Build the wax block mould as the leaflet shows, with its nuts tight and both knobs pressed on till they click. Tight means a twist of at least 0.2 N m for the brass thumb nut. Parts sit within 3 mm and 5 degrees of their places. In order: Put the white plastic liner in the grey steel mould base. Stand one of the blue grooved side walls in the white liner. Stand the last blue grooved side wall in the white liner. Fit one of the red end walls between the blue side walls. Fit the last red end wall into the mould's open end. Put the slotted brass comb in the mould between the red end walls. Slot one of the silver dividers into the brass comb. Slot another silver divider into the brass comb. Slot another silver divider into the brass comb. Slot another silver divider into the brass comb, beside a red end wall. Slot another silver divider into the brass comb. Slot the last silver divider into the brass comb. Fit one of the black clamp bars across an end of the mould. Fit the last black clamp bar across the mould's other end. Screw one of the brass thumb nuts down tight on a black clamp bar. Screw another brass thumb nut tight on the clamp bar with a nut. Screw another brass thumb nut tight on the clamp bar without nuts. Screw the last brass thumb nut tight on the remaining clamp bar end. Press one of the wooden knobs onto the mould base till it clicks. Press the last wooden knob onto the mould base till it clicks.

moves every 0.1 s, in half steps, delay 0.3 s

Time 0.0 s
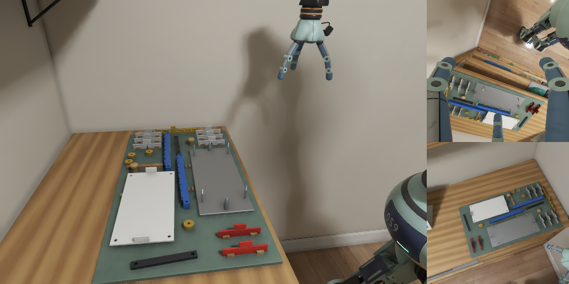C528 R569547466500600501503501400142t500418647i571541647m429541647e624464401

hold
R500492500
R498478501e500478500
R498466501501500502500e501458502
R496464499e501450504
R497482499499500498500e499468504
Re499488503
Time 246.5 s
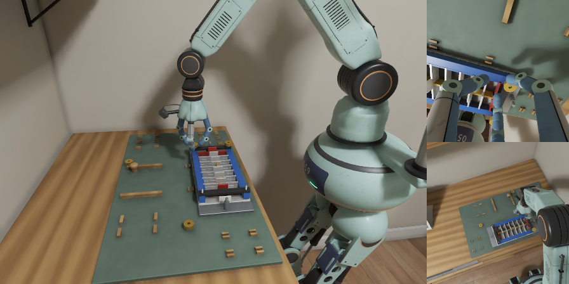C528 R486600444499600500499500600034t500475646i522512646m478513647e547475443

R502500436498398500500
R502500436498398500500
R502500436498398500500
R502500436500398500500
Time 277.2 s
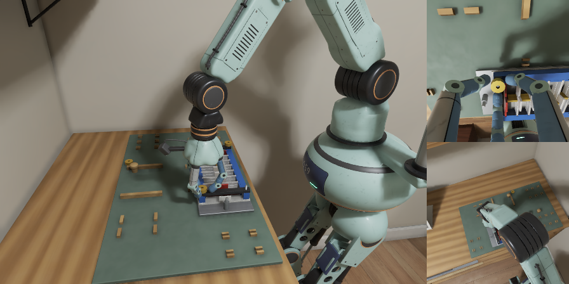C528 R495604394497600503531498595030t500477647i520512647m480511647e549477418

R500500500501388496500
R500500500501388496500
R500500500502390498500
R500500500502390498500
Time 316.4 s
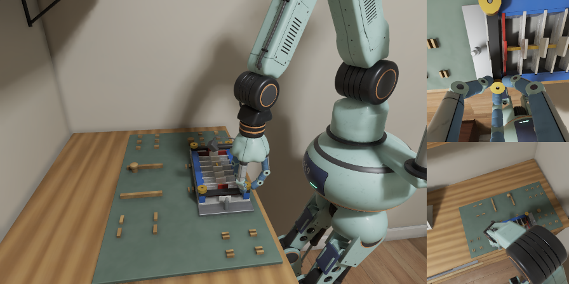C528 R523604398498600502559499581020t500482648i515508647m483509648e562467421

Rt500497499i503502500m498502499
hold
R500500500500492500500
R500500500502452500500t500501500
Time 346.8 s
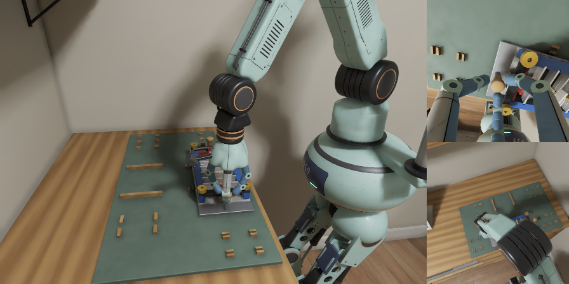C528 R510603388499600500511500599032t500476646i520512646m479512646e556472416

R500478500
R500460500
R500442500
R500430500
R500426500
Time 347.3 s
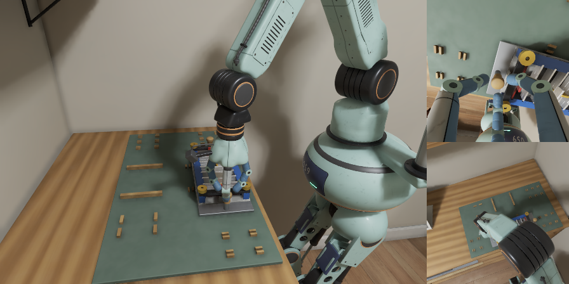C528 R510600388499600500511500599034t500475647i521513647m479513646e558471417

R500432500
R500446500
R500464500
R500484500
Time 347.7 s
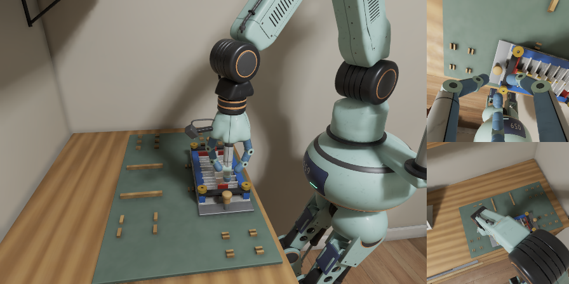C528 R510583388499600500511500599034t500475647i521513647m479513646e567464423

hold
hold
hold
hold
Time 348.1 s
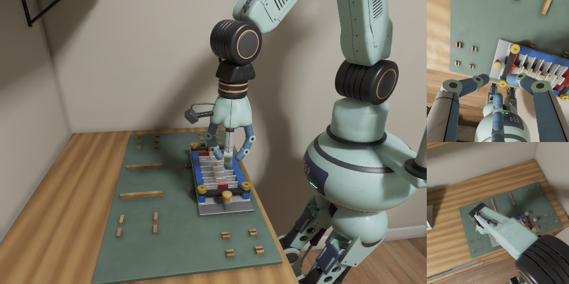C528 R510578388499600500511500599034t500475647i521513647m479513646e570462424

hold
hold
hold
hold
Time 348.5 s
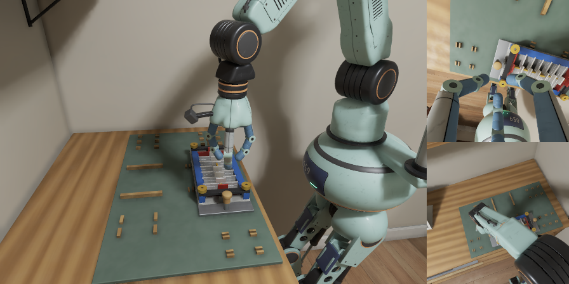C528 R510578388499600500511500599034t500475647i521513647m479513646e570462424

hold
hold
hold
hold
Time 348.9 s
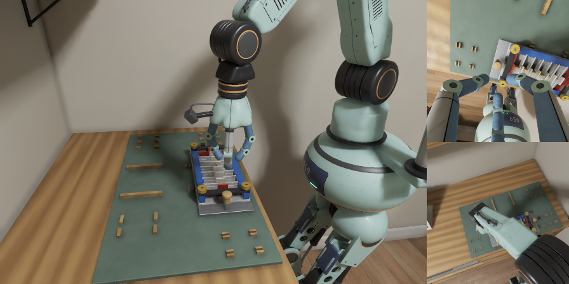C528 R510578388499600500511500599034t500475647i521513647m479513646e570462424

done
